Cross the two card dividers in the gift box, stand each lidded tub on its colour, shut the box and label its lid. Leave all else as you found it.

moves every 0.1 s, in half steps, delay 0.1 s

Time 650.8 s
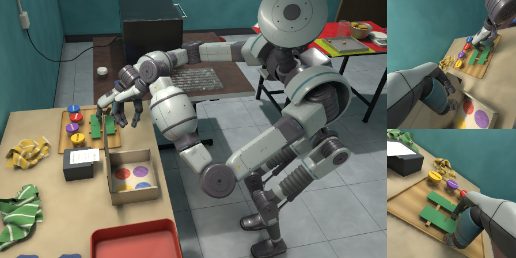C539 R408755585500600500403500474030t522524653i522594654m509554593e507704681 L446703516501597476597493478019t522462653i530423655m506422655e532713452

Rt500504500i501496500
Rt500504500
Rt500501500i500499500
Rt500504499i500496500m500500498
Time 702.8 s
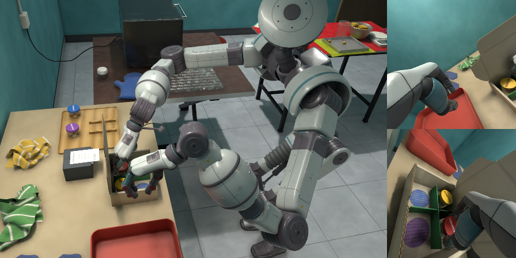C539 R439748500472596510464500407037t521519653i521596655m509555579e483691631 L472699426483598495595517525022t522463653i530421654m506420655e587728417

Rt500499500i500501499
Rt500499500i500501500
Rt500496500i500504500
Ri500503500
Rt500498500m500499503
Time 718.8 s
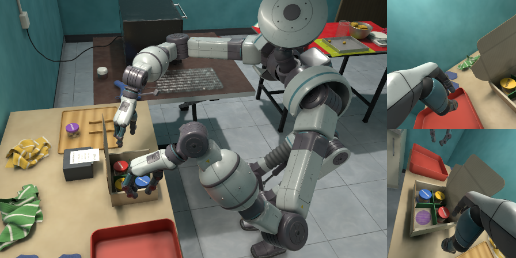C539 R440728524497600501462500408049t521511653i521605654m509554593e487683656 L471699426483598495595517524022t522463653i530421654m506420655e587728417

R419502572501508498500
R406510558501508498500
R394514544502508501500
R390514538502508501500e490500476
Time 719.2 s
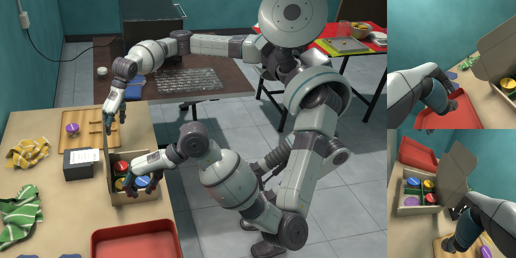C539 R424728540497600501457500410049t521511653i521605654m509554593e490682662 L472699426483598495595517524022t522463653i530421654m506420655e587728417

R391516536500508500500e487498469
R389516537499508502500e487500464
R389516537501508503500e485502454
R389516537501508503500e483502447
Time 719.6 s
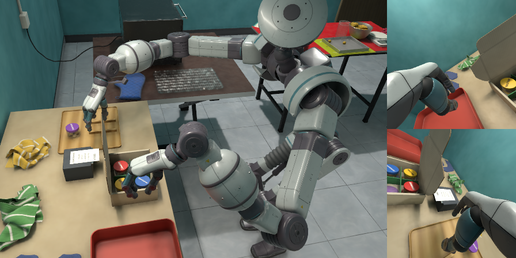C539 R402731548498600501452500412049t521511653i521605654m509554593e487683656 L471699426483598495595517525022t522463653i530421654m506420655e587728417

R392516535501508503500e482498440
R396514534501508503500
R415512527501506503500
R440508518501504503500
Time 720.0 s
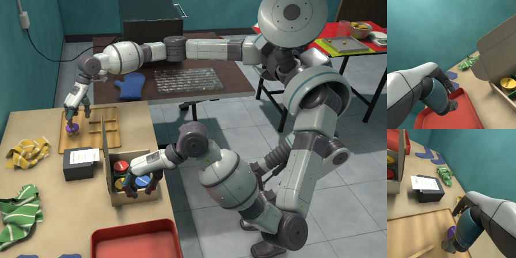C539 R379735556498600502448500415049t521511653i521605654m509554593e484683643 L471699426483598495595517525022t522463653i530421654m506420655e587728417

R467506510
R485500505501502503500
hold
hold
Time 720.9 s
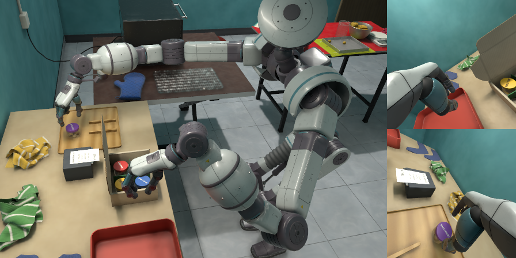C539 R371736558497600502446500416049t521511653i521605654m509554593e482682636 L471699426483598495595517525022t522463653i530421654m506420655e587728417

R498534499
R497540501
R497540501
R499534502t500503500i500498500
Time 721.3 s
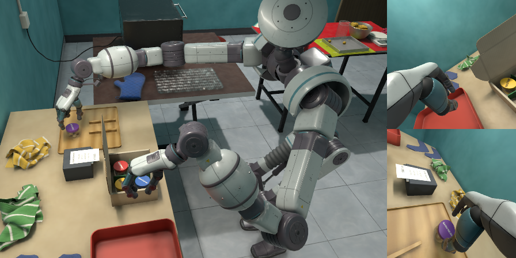C539 R371742558497600502446500416049t521511653i521605654m509554593e482685634 L471699426483598495595517525022t522463653i530421654m506420655e587728417

R500526500t500506500i500494500
R501516498
R499506497t500505500i500495500
Rt500504500i500495500
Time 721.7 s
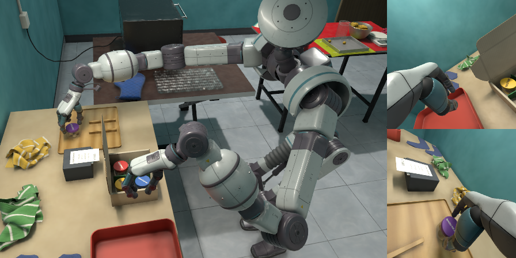C539 R370747559497600502446500416042t521516653i521600654m509554593e483688634 L471699426483598495595517525022t522463653i530421654m506420655e587728417

R500500500t500504500i500495500
Rt500504500i500495500
Rt500501500i500499500
Rt500504500i500496500m500500499
Rt501507499i501493499m500499496
Rt500509499i501491499
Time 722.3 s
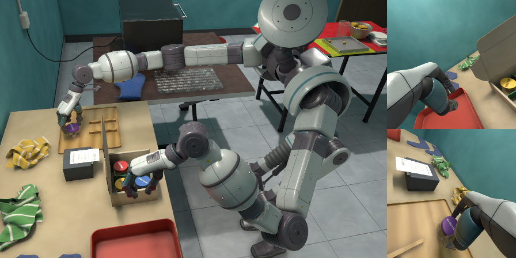C539 R370748559497600502446500416037t521519653i521596655m509554593e483688633 L471699426483598495595517525022t522463653i530421654m506420655e587728417

Rt500510499i501490499m500500496
Rt500510499m500500496
Rm500500496
Rm500500496
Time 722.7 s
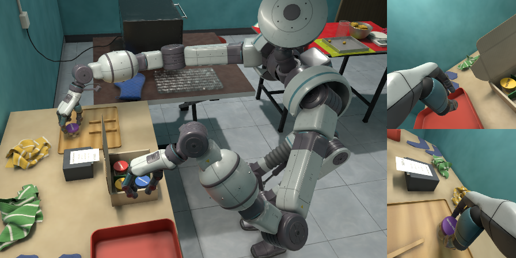C539 R370748559497600502446500416035t521520653i521595654m509554587e483688633 L471699426483598495595517525022t522463653i530421654m506420655e587728417

hold
R500492500t501510499m500500496
R500480500
R500454500m500500497e496472509
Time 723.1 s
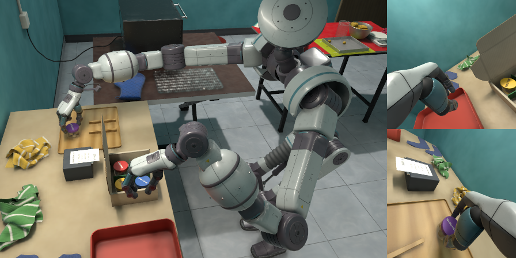C539 R370747559497600502446500416035t521520653i521595654m509554583e483688634 L471699426483598495595517525022t522463653i530421654m506420655e587728417

R503432499m500501498
R517420496
R535428493500498500500
R562450487500496500500m500501499
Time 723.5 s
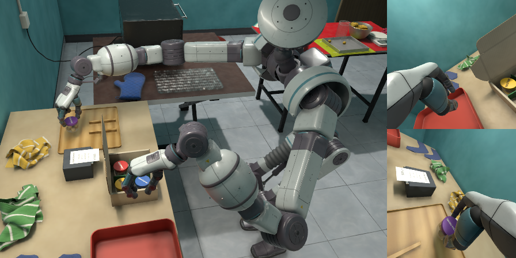C539 R371735558497600502446500416035t521520653i521595654m509555580e482682637 L471699426483598495595517525022t522463653i530421654m506420655e587728417

R586472482e518492575
R601490478500494500500e522498577
R608494476498494499500e522500570
R610498475499492497500e521504559
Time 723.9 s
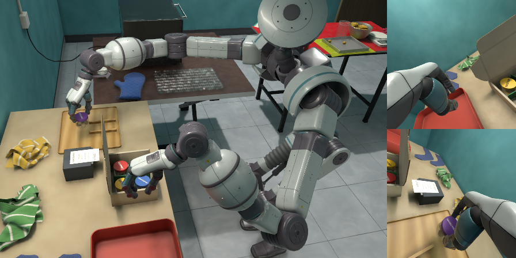C539 R387728555496600502448500415036t522520653i521595654m509556579e485680651 L471699426483598495595517524022t522463653i530421654m506420655e587728417

R610498475499494497500e519502552
R609500472499494497500e521502548
R609498472499494497500
R608496472499492497500
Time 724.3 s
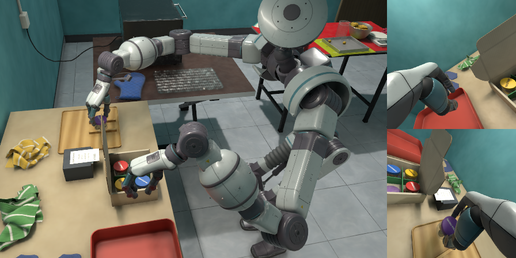C539 R410728550496600502452500413036t522520653i521595654m509556579e490681663 L471699426483598495595517524022t522463653i530421654m506420655e587728417

R605498466499492497500
R595500451501494498500e501500503
R582502435501494498500e491500481
R569502419501494498500e480500459
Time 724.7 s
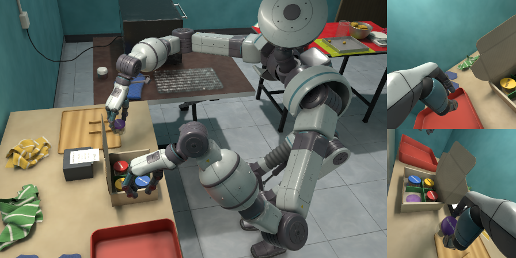C539 R429727544496600501455499411036t522520653i521595654m509556579e492681668 L471699426483598495595517524022t522463653i530421654m506420655e587728417

R562504409499492497500e476504444
R561502402499492497500e473504434
R558500403498494499500e474502433
R557502407500494500500
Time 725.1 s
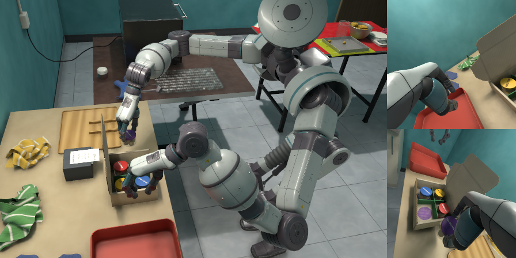C539 R445728525497600502460500408036t522520653i521595654m509556579e488682658 L471699426483599495595517525022t522463653i530421654m506420655e587728417

R553502416500494500500
R541502435
R527502457498498499500
R513500479
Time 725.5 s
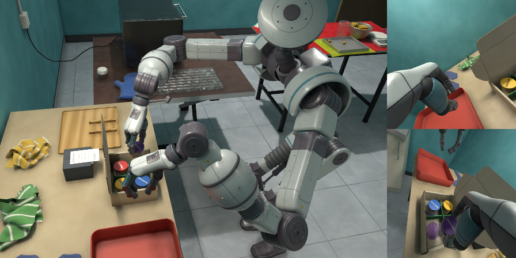C539 R455728508497600502463500407036t522520653i521595654m509556579e484683644 L471699426483599495595517525022t522463653i530421654m506420655e587728417

hold
hold
hold
hold
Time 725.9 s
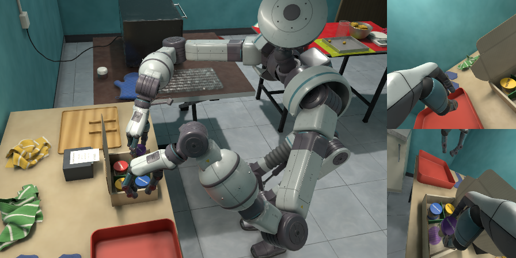C539 R457728505497600501464500407036t522520653i521595654m509556579e483683642 L471699426483598495595517524022t522463653i530421654m506420655e587728417

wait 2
R501510498502498501500
R502522496
R502542496e503516499
R502556496e504524500
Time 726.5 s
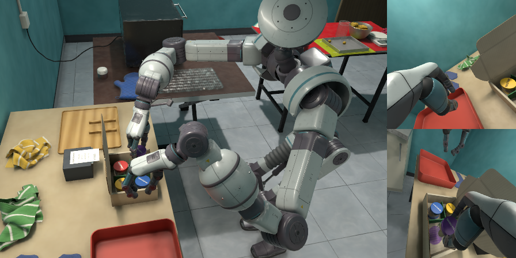C539 R457730505497600502465500407036t522520653i521595654m509556579e483684642 L471699426483598495595517525022t522463653i530421654m506420655e587728417

R501566498e506530500
R500566500e506532500
R499552502
R500538500
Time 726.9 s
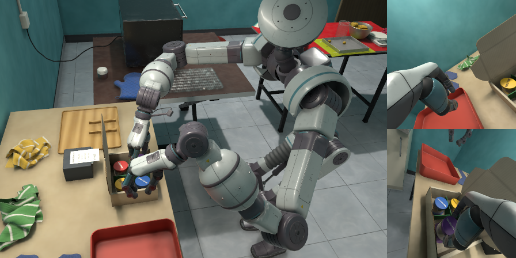C539 R457743505497600502464501407036t522520653i521595654m509556579e484690641 L471699426483598495595517525022t522463653i530421654m506420655e587728417

R500522500
R500512500
R500504500
hold
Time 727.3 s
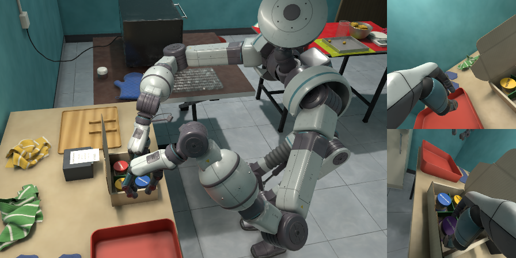C539 R457748505497600502464500407036t522520653i521595654m509556579e485693642 L471699426483598495595517524022t522463653i530421654m506420655e587728417

hold
Rt500507499i501493499
Rt500502500i500498500
Rt500499500i500501500
hold
Rt500499500i500501500
Rt500499500i500501500
Rt500497500i500503500
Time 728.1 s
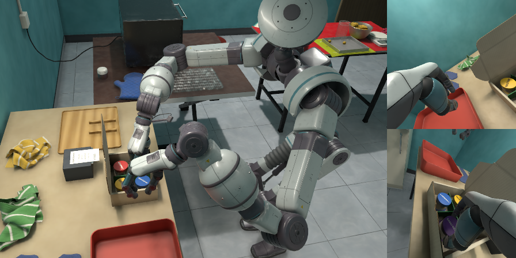C539 R457748505497600502464500407038t521518653i521596654m509556579e485693642 L471699426483598495595517525022t522463653i530421654m506420655e587728417

Rt500497500i500503500
Rt500498500i500503500m500499503
Rm500499507
Rm500500507 L499498502
Rm500500508 L493492512
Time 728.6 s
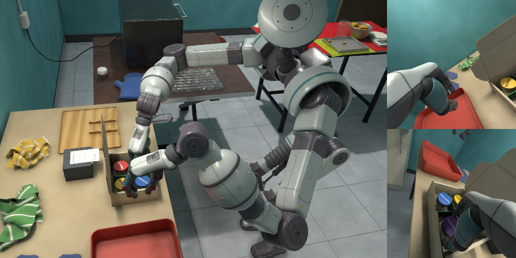C539 R457748505497600502464500407042t521515653i521600654m509555582e485693642 L471699426483598495595517525022t522463653i530421654m506420655e587728417

Rm500500507 L486482527499500502500
R500492500m500499506 L473466549498500506500
R500480500 L462454569494500508500
R500456500 L454444583494500508500
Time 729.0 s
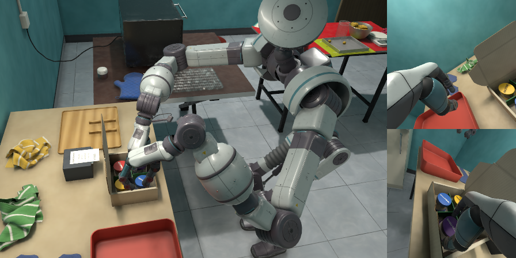C539 R457747505497600502464500407042t521515653i521600654m509554592e485693641 L467694433481598494595520524022t522463653i530421654m506420655e582727418

R499438502498502499500e494466504 L453442586494498508500
R498430506496508498500 L452442588494498508500
R497440512495514496500t500502500i500498500 L450446587493500510500
R495462517492524494500t500503500i500497500 L441456583493500510500
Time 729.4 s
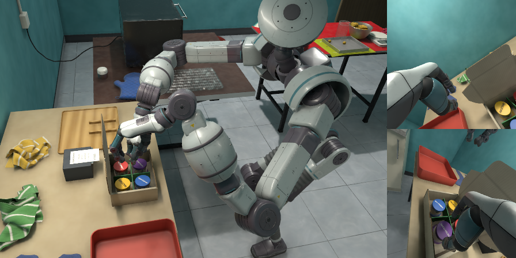C539 R457735505497600500461499408042t521515653i521600654m509554593e484687642 L457683450476596489593526524022t522463653i530421654m506420655e565722425

R491480522489530491500t500507500i501494500m500500497 L432468580494500508500
R490494524485534489500t500501500i500499500m500501500 L419486574494500508500
R489496526485536489500i500501500m500500501 L415496568493500510500
R490496524485536489500e514514534 L423502559494500508500
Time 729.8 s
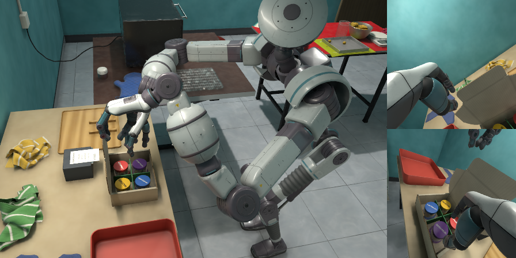C539 R456731509503600492442495419036t521519653i522596654m509554591e486688648 L442677466470594485592532523022t522463653i530421654m506420655e549718434

R492496525487536490500 L439502546495500507500
R492496525487536490500i500501500 L463502526498500506500
R492498525487536490500 L483502510
R492496525487534490500
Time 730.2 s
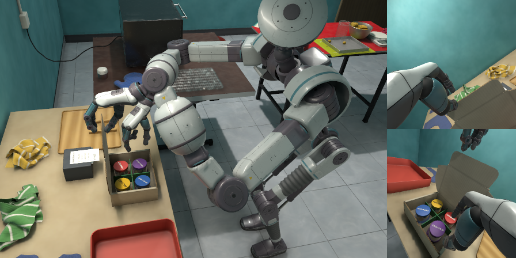C539 R454731513507598482425493434038t521518653i521598654m509554593e489692654 L431677474467593482590536522022t522463653i530421654m506420655e541716442

R493496521489530491500
R495498517490524493500 L500502500
R495500511493516497500
R498502506496508498500
